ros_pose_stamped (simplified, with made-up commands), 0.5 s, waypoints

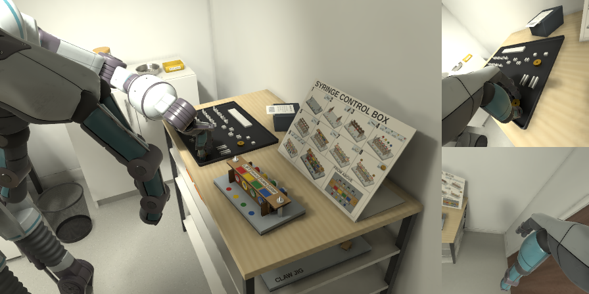R 591 -364 534, 0 0 -100, 100 0 0, 119, tips 21 -14 152, 30 130 154, 6 130 155. L 503 442 25, -1 0 -100, -10 -100 0, 17, tips 22 -39 153, 34 -76 155, 8 -76 154. Base. Camera 769 -581 729, -16 82 -54, 99 15 -7
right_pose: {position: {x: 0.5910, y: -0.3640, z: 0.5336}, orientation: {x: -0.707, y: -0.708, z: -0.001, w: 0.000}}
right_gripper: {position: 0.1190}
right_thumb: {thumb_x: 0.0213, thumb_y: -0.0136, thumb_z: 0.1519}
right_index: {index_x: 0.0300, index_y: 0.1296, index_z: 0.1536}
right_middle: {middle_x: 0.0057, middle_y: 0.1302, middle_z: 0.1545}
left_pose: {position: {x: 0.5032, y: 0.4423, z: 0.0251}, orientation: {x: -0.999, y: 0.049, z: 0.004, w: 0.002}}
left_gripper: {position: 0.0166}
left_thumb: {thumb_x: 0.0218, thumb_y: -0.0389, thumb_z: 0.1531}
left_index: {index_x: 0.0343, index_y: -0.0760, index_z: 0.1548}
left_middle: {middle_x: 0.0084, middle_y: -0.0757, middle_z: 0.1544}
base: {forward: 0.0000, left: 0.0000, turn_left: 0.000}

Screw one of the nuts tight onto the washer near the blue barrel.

right_pose: {position: {x: 0.5908, y: -0.3639, z: 0.5340}, orientation: {x: -0.707, y: -0.708, z: -0.001, w: 0.000}}
left_pose: {position: {x: 0.5031, y: 0.4423, z: 0.0332}, orientation: {x: -0.999, y: 0.049, z: 0.004, w: 0.002}}
left_gripper: {position: 0.0016}
left_thumb: {thumb_x: 0.0225, thumb_y: -0.0544, thumb_z: 0.1488}
left_index: {index_x: 0.0320, index_y: -0.0678, index_z: 0.1522}
left_middle: {middle_x: 0.0080, middle_y: -0.0686, middle_z: 0.1514}
